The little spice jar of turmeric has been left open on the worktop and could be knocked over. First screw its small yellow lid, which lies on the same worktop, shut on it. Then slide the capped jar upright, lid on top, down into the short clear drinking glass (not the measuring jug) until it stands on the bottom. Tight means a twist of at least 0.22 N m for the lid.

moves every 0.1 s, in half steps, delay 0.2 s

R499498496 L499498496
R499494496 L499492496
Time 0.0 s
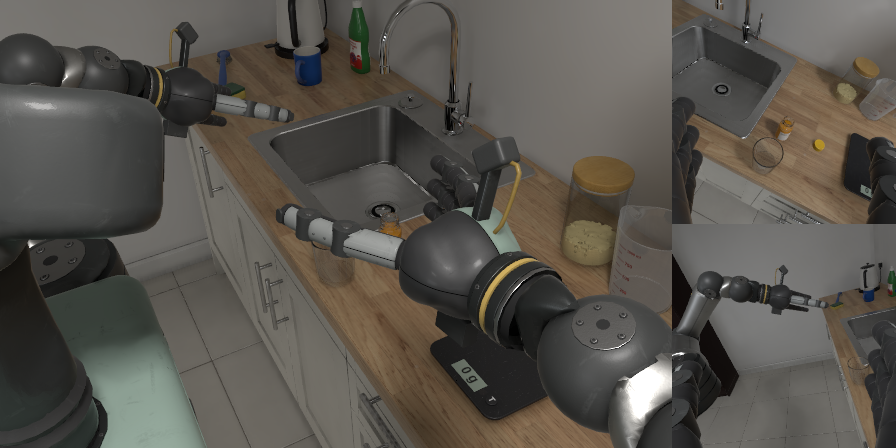C535 R505576363447507584583522551126t500425645i523574647m500574647r477574647e567621252 L462602466566550557572481433126t500576645i523426647m500426647r477426647e354602407

R497480496e500482500 L499480496e500482502
R497464496e500466500 L497464496e500464500
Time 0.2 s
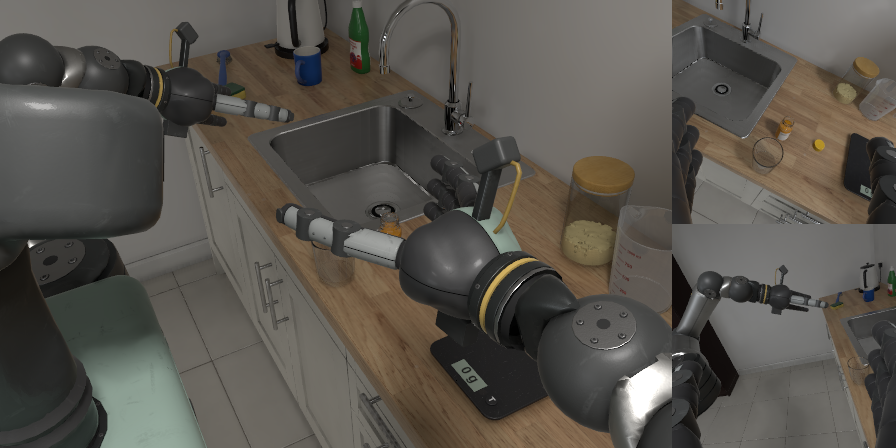C535 R505576363447507584583522551126t500425645i523574647m500574647r477574647e567621252 L462602466566550557572481433126t500576645i523426647m500426647r477426647e354602407

R497452496e500456502 L497450496e500454502
R499446496e503450504 L497444496e503450506
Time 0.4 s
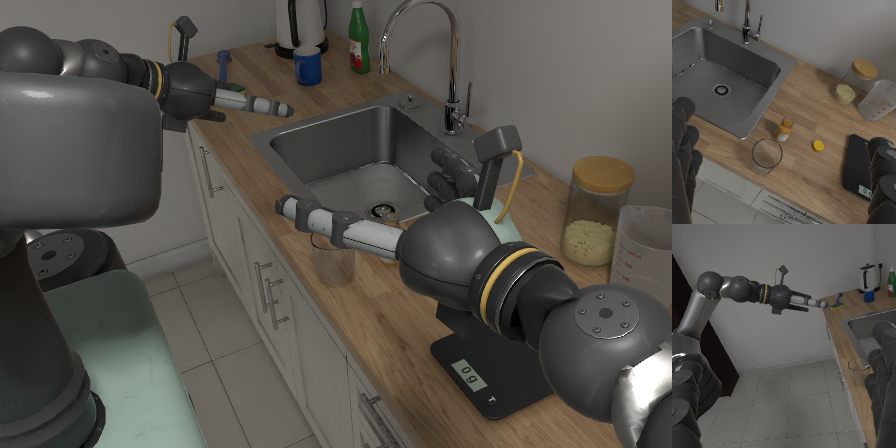C535 R505573363447507584583522551126t500425645i523574647m500574647r477574647e567619252 L462599466566550557572481433126t500576645i523426647m500426647r477426647e354600407

R499454496e500456500 L499454496e503456504
R499458496e500460500 L500456498e500458502
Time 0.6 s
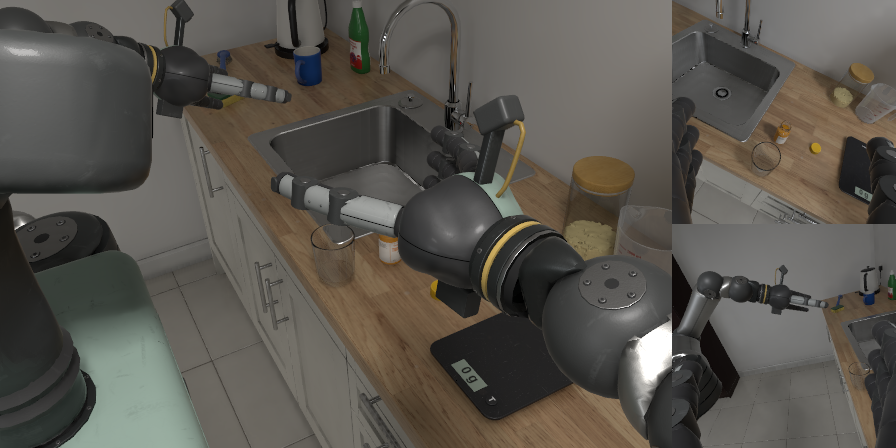C535 R505566363447507584583522551126t500425645i523574647m500574647r477574647e568611253 L462592466566550557572481433126t500576645i523426647m500426647r477426647e354592407

R499460496e500462500 L500458498e500460500
R499468496e500470498 L499468496e500468498
